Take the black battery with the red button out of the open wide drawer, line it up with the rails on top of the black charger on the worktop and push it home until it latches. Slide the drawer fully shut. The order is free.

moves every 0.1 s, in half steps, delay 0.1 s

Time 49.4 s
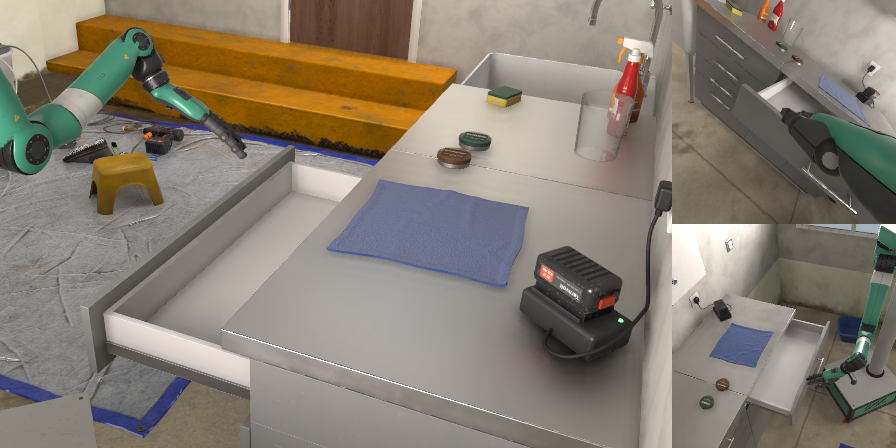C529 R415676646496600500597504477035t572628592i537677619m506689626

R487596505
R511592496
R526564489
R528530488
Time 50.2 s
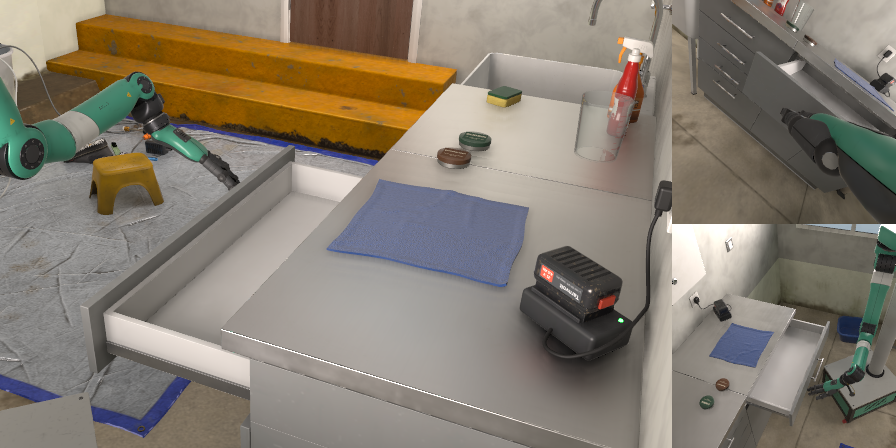C529 R418696644495600501597505477035t572628592i537677619m506689626

R511500494
R524500489
R534500487
R538498487
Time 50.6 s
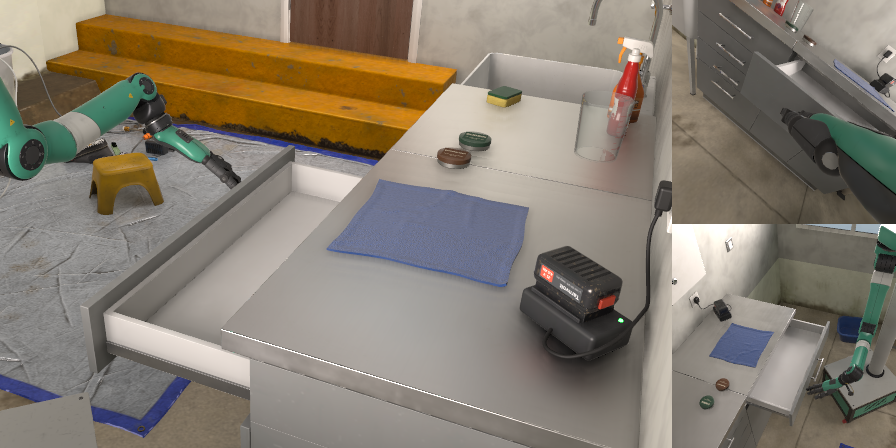C529 R422696643495600501597505477035t572628592i537677619m506689626

R553500478500500500500m500502498
R568502471
R581502466m500505495
R589500464m500505494
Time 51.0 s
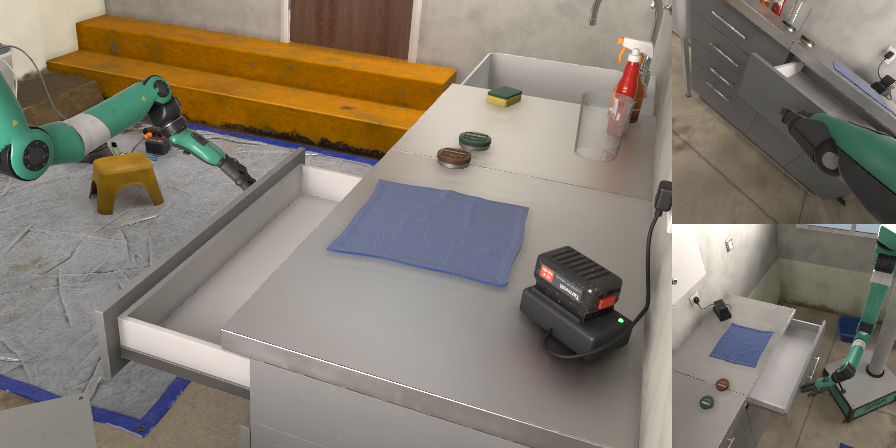C529 R434696638495600500597504477033t572628592i537677619m507686630

R591500464m500507493
R591500464m499507492
R590500462
R593498464
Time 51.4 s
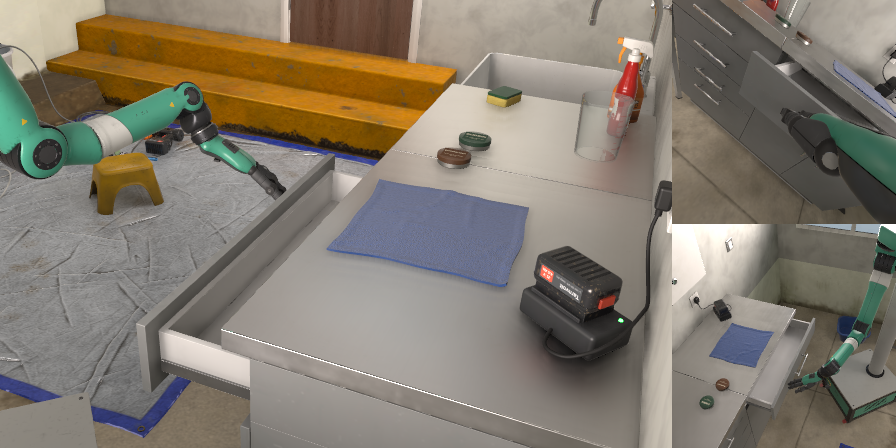C529 R453697630494600501597506477035t572628592i537677619m506688628

R591498464m500506493
R589498464m500505493
R583498466m500506492
R576496469
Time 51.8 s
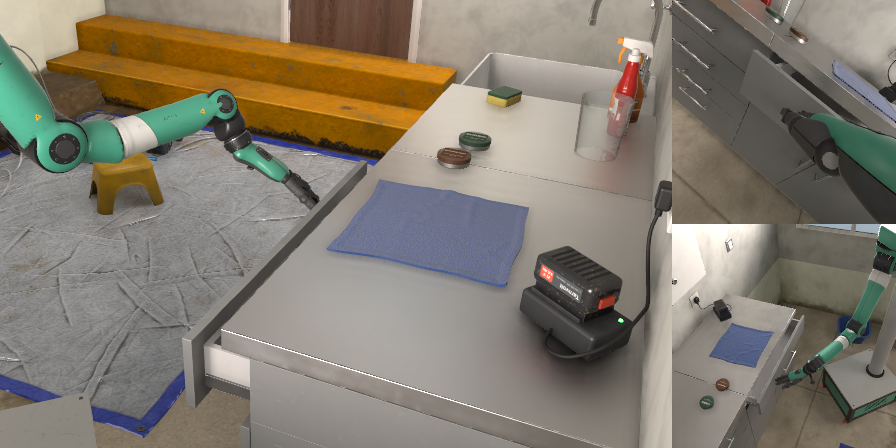C529 R472697622494600501597506477035t572628592i537677619m506690626

R561496476m499504494
R546496483
R534498487m500503497
R530500488m500503496
